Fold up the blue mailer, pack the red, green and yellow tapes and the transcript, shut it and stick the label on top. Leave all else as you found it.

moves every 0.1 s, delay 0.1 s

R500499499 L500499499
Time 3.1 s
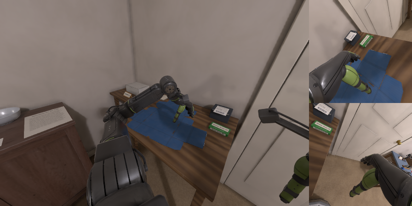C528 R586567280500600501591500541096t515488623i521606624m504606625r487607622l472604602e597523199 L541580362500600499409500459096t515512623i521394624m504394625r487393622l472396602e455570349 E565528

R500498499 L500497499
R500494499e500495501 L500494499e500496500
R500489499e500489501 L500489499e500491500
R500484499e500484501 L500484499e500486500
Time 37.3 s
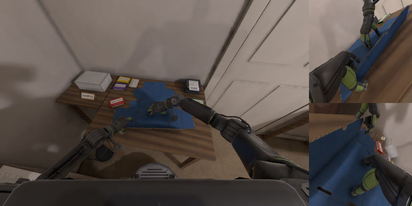C552 R507654348499598519400498501095t512491624i518602625m503601625r488602622l472599605e585596291 L460649324518594530451534420042t515493619i515414620m506456574r490460566l478461560e393605231 E500552

L500497524
L503495523
L507494525
L513491524
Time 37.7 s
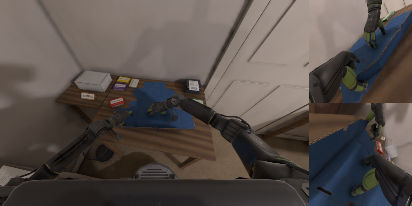C552 R507654348499598519400498501095t512491624i518602625m503601625r488602622l472599605e585596291 L460648335518594529450534421043t515493619i515414620m506456574r490460566l478461560e394605242 E500552

L519487521
L525484515500496500500
L528485509500492500500
L529489505500489500500
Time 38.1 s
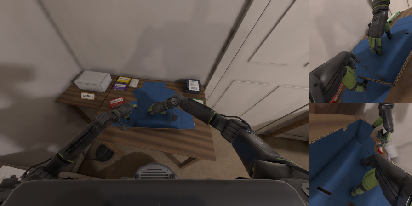C552 R507654348499598519400498501095t512491624i518601625m503600625r488602622l472599605e585596290 L468643343518594529451534420043t515493619i515414620m506456574r490460566l478461560e401610250 E500552

L528495501500488500500
L527500495500489500500
L524503489500492501500
L519503485t501500500
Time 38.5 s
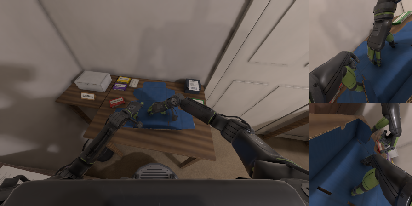C552 R506654348499598519400498501095t512491624i518602625m503600625r488602622l472599605e584596290 L481640343512594532467534412043t514493619i515414620m506456574r490460566l478461560e423621247 E500552

L515502484
L511502485t502500500
L507502487500502500500
L504501492
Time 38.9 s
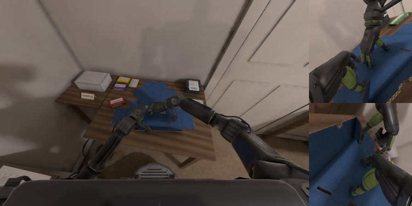C552 R506654348499598519400498501095t512491624i518602625m503601625r488602622l472599605e584596291 L486641337511594532468534411043t514493619i515414620m506456574r490460566l478461560e426623243 E500552

L500500499
L496499508
L490497516
L483495517500503500500
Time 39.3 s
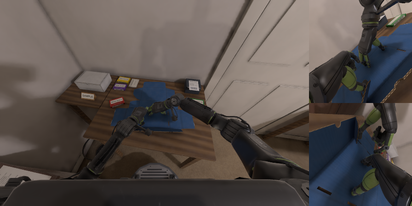C552 R506654348499598519400498501095t512491624i518602625m503601625r488602622l472599605e584596291 L486641338512594532467534412042t516492619i515414620m506456574r490460566l478461560e425622245 E500552

L478494514500508500500
L474494507500511500500t500501500
L472495500500513499500
L472498494500514499500t499500500
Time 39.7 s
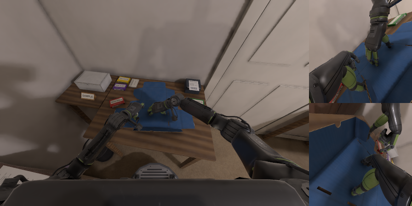C552 R506654348499598519400498501095t512491624i518602625m503601625r488602622l472599605e584596290 L478639342514594531458534416043t516493619i515414620m506456574r490460566l478461560e413617249 E500552

L475502494499513500500t499497497i500504494
L480505508498514502500t499495492i500505492
L484506525496515503500i500504492
L485506532495516504500t501496493i501503494
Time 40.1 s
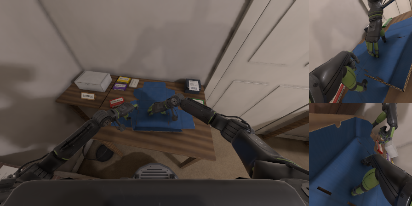C552 R507654348499598519400498501095t512491624i518602625m503601625r488602622l472599605e585596291 L467640342520594526440533427037t515490615i515418614m506456574r490460566l478461560e395604254 E500552

L486506533495516504500t500497500i500503499r500500499
L488506533495516504500t501491499i501508498m500500498r500500497l501499498
L490505531497516504500t500498500i500502499m501500500r500500499l501500500
L492505529501516504500t501495499i501505498m500500498r500500499l500500498
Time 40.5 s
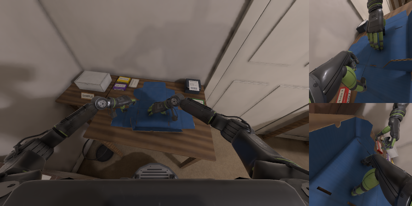C552 R507654348499598519400498501095t512491624i518601625m503600625r488602622l472599605e585596290 L461643356518597514422523442029t515484611i516423610m506456573r490460565l479461559e394594272 E500552

L494506527505515504500t501503497i500496499m500500501r500500502l500500501
L496506527507514505500
L496508525508514505500i499496500m500500502
L498517520507511504500
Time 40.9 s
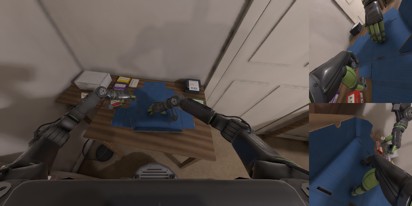C553 R507654348499598519400498501095t512491624i518601625m503600625r488602622l472599605e585596290 L458646368516598516409520463029t516483608i516423608m506456573r490460566l479461559e405593285 E500552

L500525514504508503500
L502523507502504502500
L503516502
L504508499
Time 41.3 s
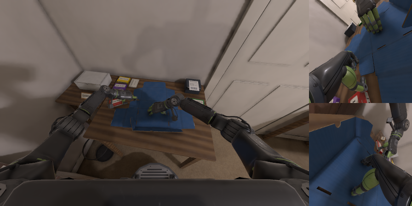C553 R506654348499598519400498501095t512491624i518602625m503600625r488602622l472599605e585596290 L458656375514597521405519476031t516485607i516422608m506456574r490460566l479461560e416594292 E500552

L506502499
L507499499
L507499499
hold
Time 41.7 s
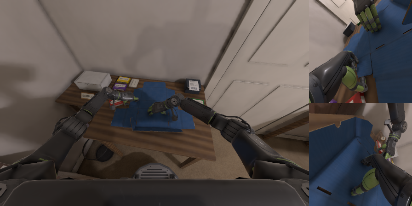C553 R506654348499598519400498501095t512491624i518602625m503600625r488602622l472599605e585596290 L461657375514597521405519476031t516485607i516422608m506456574r490460566l479461560e417594292 E500552

hold
hold
L496501500
L491502500t499500500
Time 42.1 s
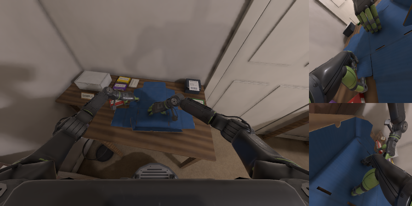C553 R506654348498598519400498501095t512491624i518601625m503600625r488602622l472599605e585596290 L461657375514597521405519476031t516485607i516422608m506456574r490460566l479461560e417594292 E500552

hold
L501500500
L506500500
L507500500t501500500
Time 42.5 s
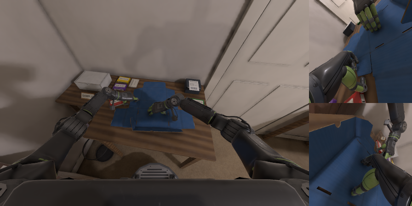C553 R506654348498598519400498501095t512491624i518601625m503600625r488602622l472599605e585596290 L460658375514597521405519476031t515485607i516422608m506456574r490460566l479461560e417594292 E500552

L507500500
L507500499
hold
Lt501499500
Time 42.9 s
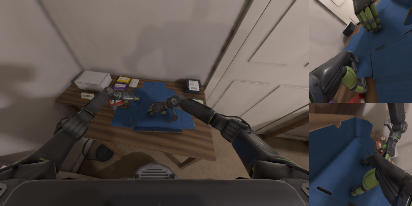C552 R507654348498598519400498501095t512491624i518601625m503600625r488602622l472599605e585596290 L462657375513597521405518476032t515486608i516422608m506456574r490460566l479461560e418595292 E500552

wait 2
L504496499502502492500t502498500
L503491499504503485500
L503488499505503482500
L504487498505503483500t502497499
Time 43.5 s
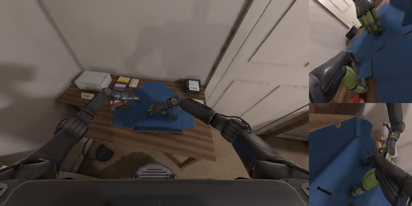C553 R507654348498598519400498501095t512491623i518601626m503600625r488602622l472599605e585596290 L462656375524594523407529479032t515486608i516422608m506456574r490460566l479461560e418595291 E500552

L506486499504502489500
L508486499
L509490499
Lt502496498
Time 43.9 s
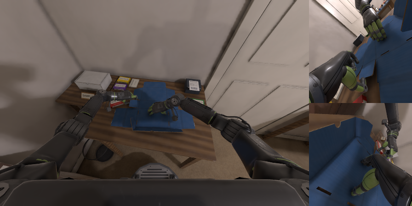C553 R507654348498598519400498501095t512491623i518601626m503600625r488602622l472599605e585596290 L462650375539588527412544483033t516487608i516422608m506456574r490460566l479461560e418597290 E500552

hold
Lt502496499
hold
L508498499
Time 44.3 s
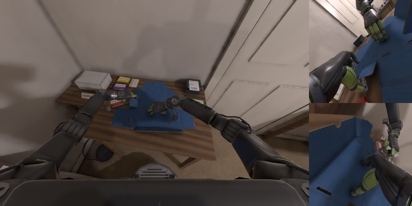C552 R507654348498598519400498501095t512491623i518601626m503600625r488602622l472599605e585596290 L462649375539588527412544483031t516485607i516422608m506456574r490460566l479461560e418596290 E500552

L513490499
L518484499
L522482499e496500498
L526484498e498500499
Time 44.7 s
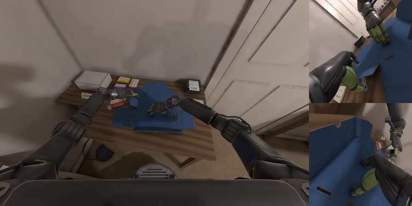C552 R507654348498598519400498501095t513490623i518601626m503600625r488602622l472599605e585596290 L465645375539588527412544483031t516485607i516422608m506456574r490460566l479461560e416597289 E500552

L531488498t502497500e503502500
L533494498e508504501
L534501498t502500501e512506502
L532507499t501503501e514506502
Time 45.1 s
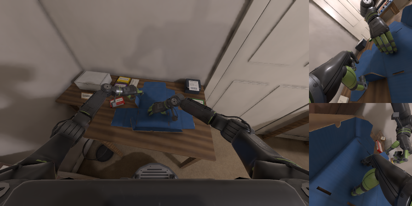C552 R507654348498598519400498501095t512491623i518601625m503600625r488602622l472599605e585596290 L477638374539588527412544483026t517480606i516422608m506456574r490460566l479461560e417597290 E500552

L527511499t500505502
L525510499t500504501
L522514498
L520516499t499502500
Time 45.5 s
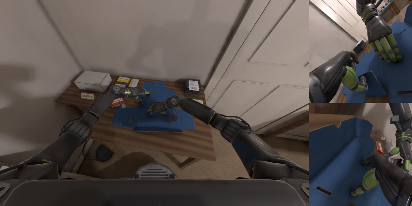C553 R506654348498598519400498501095t513491623i518601625m503600625r488602622l472599605e585596290 L489642374539588527412545483030t517484608i516422608m506456574r490460566l479461560e424599291 E500552

L516515499
L511513500
L507511500
hold
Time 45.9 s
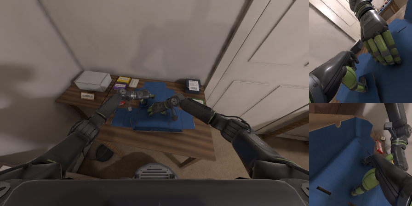C553 R506654348498598519400498501095t513491623i518601625m503600625r488602622l472599605e584596290 L495649373540588527412545483032t516486608i516422608m506456574r490460566l479461560e430601291 E500552

L496492499
L486482500
L474478500
L466481501t499500500
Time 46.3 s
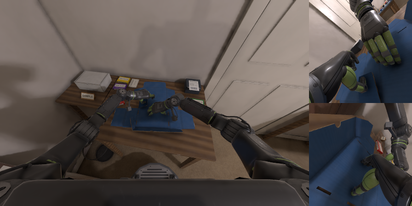C553 R506654348498598519400498501095t513491623i518601625m503600625r488602622l472599605e584596290 L491645373539588527412544483032t516486608i516422608m506456574r490460566l479461560e424600290 E500552

L461490501t500499500
L460495501498500501500t499502503i499497504e481491499
L461492500493500504500e480484504
L463488499488499507500
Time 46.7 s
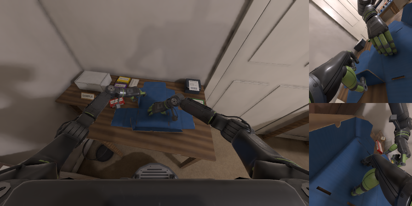C553 R506654348498598519400498501095t513491623i518601625m503600625r488602622l472599605e585596290 L476641374539588526412544483032t516486608i515421609m506456574r490460566l479461560e417597289 E500552

L465489495486499509500
L465493490487499509500
L464501482492499507500
L465508475497500506500
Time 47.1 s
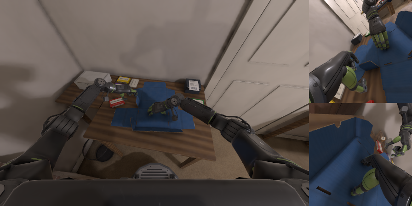C553 R506654348498598519400498501095t513490623i518601625m503600625r488602622l472599605e585596290 L460637371527596509408529475035t515488611i515418612m506456574r490460566l479461560e409589291 E500552

L466513471498500505500
L469515470498500505500
L469516470498500505500
L472518472499501505500e479498477
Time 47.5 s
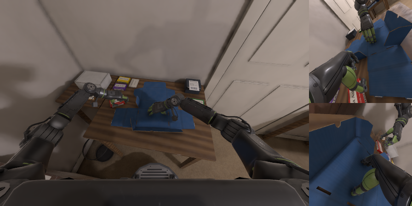C552 R507654348498598519400498501095t513490623i518601625m503600625r488602622l472599605e585596290 L444643359519598506406520473035t515488611i515418612m506456574r490460566l479461560e398590281 E500552

L480526477499501504500
L489530486499500502500
L497524494
L503514498
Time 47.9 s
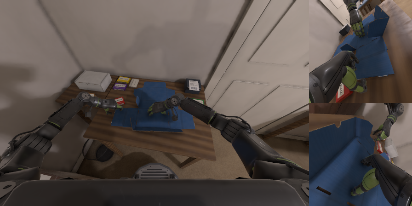C552 R507654348498598519400498501095t513490623i518601626m503600625r488602622l472599605e585596290 L434655349514599504405514473035t515488611i515419612m506456574r490460566l479461560e393592273 E500552

L506505500
L508501500
L509500500t500500501
L508500499
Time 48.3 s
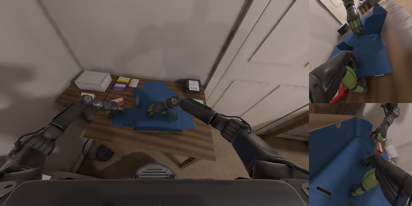C552 R507654348498598519400498501095t513490623i518601625m503600625r488602622l472599605e585596290 L436657349513599504405514473035t515488610i515419612m506456574r490460566l479461560e394593274 E500552

L505500499
Lt501499500
Lt502499500
L503501500
L504501500499500500500t502498500
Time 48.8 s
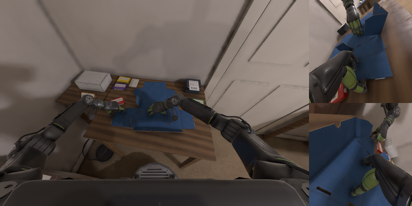C552 R507654348498598519400498501095t513490623i518601626m503600625r488602622l472599605e585596290 L438657349513599504405514473036t514489611i515419612m506456574r490460566l479461560e394593273 E500552

L506498500499500502500t502498500
L508496500498500505500
L509496500497500510500
L509496500495500515500t503496499
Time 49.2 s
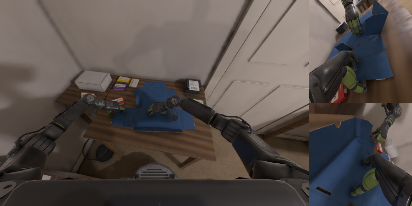C552 R507654348498598519400498501095t513490623i518601626m503600625r488602622l472599605e585596290 L438656349506600502404507473038t514490612i515419612m506456574r490460566l479461560e394591275 E500552

L509495500495500517500t504495498
L510495500495500517500
L511495499495499517500t504494498
L511496499494499517500t504494497
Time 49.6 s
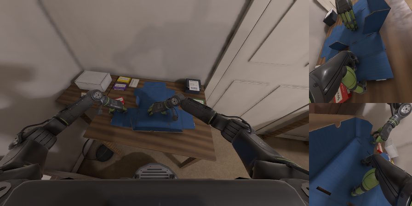C552 R507654348498598519400498501095t513490623i518601626m503600625r488602622l472599605e585596290 L439655349484599496405483474038t514490612i515419612m506456574r490460566l479461560e396589280 E500552

L511496498494500516500t504493497i500500501
L511496498496500514500t504492496
L512493498498499507500
L514490498500499498500t504491496e500495503
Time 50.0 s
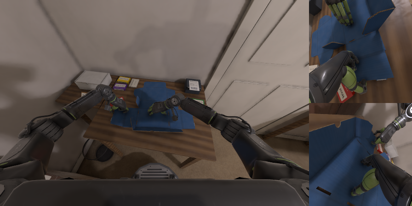C552 R507654348498598519400498501095t513490623i518601626m503600625r488602622l472599605e585596290 L440652349461592490412460476038t514491612i515419611m506456574r490460566l479461560e400586287 E500552

L518484498502500490500e493496496
L522482498504500484500t505491495
L523484498505500482500
L524487498505500482500t505490496
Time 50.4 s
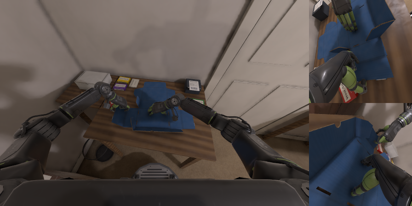C552 R507654348498598519400498501095t512490623i518601626m503600625r488602622l472599605e585596290 L444646349472596493408471475038t514490612i515419612m506456574r490460566l479461560e398585285 E500552

L525491497505500481500
L521496498505500481500t500496498i500501500
L515500498504502481500t499500500i501502497
L510504498504505482500t498500500i501505495
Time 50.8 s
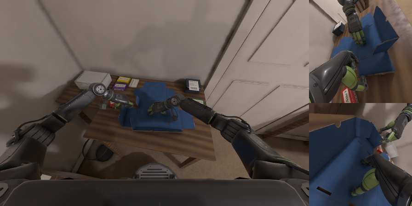C552 R507654348498598519400498501095t512491623i518602625m503600625r488602622l472599605e585596291 L454639349498600500403498474030t518482606i515419612m506456574r490460566l479461560e394587280 E500552

L506510497503509486500
L503509497502511490500i501511499
L500506498501509497500t500497500i500500499
L498503498500507501500t500493499i500502499m500500498r500500498l500500499
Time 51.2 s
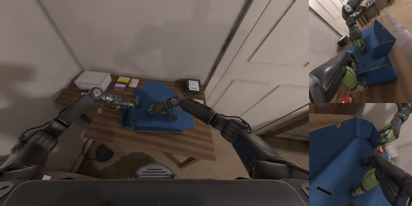C552 R507654348498598519400498501095t512491623i518601625m503600625r488602622l472599605e585596290 L457642347519598503403519486027t516483606i516426608m506456574r490460566l479461560e396592277 E500552

L497501498500506503500t501488498i501505497m500500497r500500497l500500497
L497502499500506503500t502484496i502512495m500500497l501500497
L496502499499506503500m500500497r500500497
L497502499499505503500t502488497i501507499m500500497r500500497l501499498
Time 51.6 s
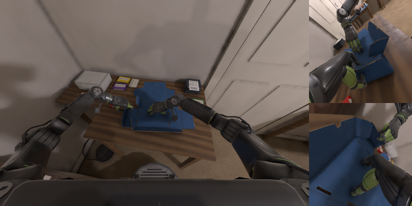C552 R507654348498598519400498501095t513490623i518601625m503600625r488602622l472599605e585596290 L455644347516599501401516497014t516474605i518435604m506456572r490460563l479461557e398591280 E500552

L497501499500504503500t502487496i501505500m500500497r500500497l500500498
L497501499500502503500t502487495m500500497r500500497l500500498
L497501499500501503500t502484494i501507499m500500497r500500497l500500498
L497500499500501503500t502484494i500507499m500500497l500499498
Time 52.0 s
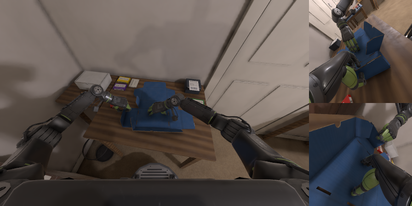C553 R507654348498598519400498501095t513490623i518601626m503600625r488602622l472599605e585596290 L453644347512599500401512502008t517470606i519441603m506454570r490460560l479460555e398590281 E500552

L497500499500501503500t502483493i500507499m500500497r500499498l500499498
L497500499500501503500t502485494i500503500m500500497r500499497l500499498
L497500499t502485493i500502500m500500498l500499498
L498500499t502486492i500502499m500501498r499499499
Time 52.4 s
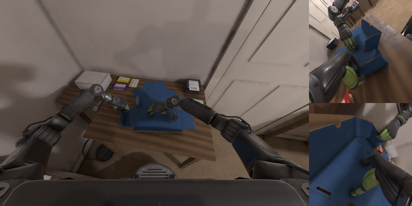C553 R507654348498598519400498501095t513490623i518601626m503600625r488602622l472599605e585596290 L451645347507600500400507504000t517464606i520448602m506452567r491459557l479459552e398589282 E500552

Lt502485492i501507498r499498499l500499499
Li501508497
Li502509497m500501499
Lt502485491i501510495
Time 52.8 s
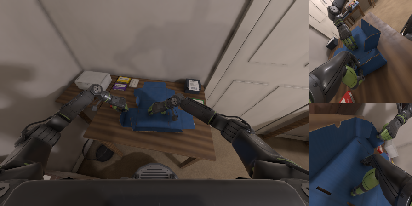C552 R507654348498598519400498501095t513490623i518601626m503600625r488602622l472599605e585596290 L450645347507600500400507504000t517461606i521446605m506453565r490457556l478458550e397589282 E500552

L500499499t503485491i501511494m500501498
L499496499
L499491499
L503485498500500502500
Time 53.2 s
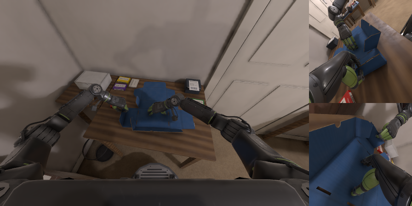C553 R507654348498598519400498501095t513490623i518601626m503600625r488602622l472599605e585596290 L449644346507600500400507504000t517461606i520447605m506454563r490457556l478458550e397588281 E500552

L509481498500500505500
L516478498500500510500
L522476499500500513500
L528477499500500513500
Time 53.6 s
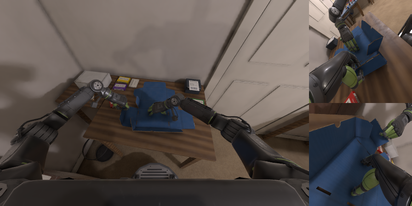C553 R507654348498598519400498501095t513490623i519601626m503600625r488602622l472599605e585596290 L452637346499600500400499504000t517461607i520447606m506454563r490457556l478458550e397586283 E500552

L534480499501500514500e516488523
L539485499501500515500
L542491499500500515500t503485491i502512492m500501500
L544498499500500514500
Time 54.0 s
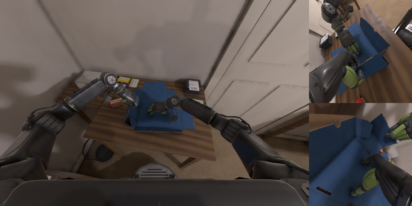C552 R507654348498598519400498501095t513490623i519601626m503600625r488602622l472599605e585596290 L465629345477597501403477504000t517461607i520446606m506454563r490457556l478458550e404581293 E500552

L545506499500500513500
L546515499500501511500t503485492i503513490
L537517499500501507500
L509506500500500500500
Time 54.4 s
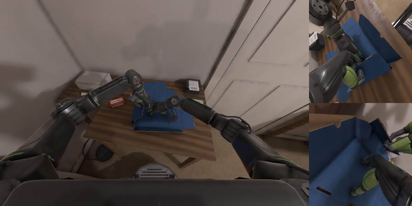C552 R506654348498598519400498501095t512490623i518601625m503600625r488602622l472599605e585596290 L484630345457590502410457504000t517461606i519444608m506455563r490457556l478458550e422581304 E500552

L483495501500500494500t503486494i504515488
L471491502500500492500
L466491502499500490500i504516487
L459494502499500486500
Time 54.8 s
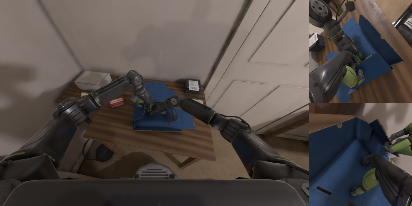C552 R506654348498598519400498501095t512491623i519602625m503601625r488602622l472599605e585596290 L480628345462592503408462504000t517461606i519444607m506455563r490457556l478458550e415581301 E500552

L453498502499500483500t501491497i502510493
L457500501499500482500t500498499i500502499
L466495501499500483500t500501499i499497501
L476479501499501485500t500504500i498495501
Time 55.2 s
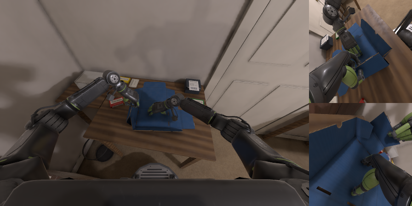C552 R507654348498598519400498501095t512491623i519602625m503600625r488602622l472599605e585596290 L465627346482598501402482504000t517461606i521446606m506455563r490457556l478458550e402582292 E500552

L484468500499500487500t500506501i499493501m500500501
L492479500500500493500t499514500i497484501m500501505r500501502l500501501
L498494500t500514501m500502507r500502506l500501504
Lt500510500m500501507r500501504l501502507
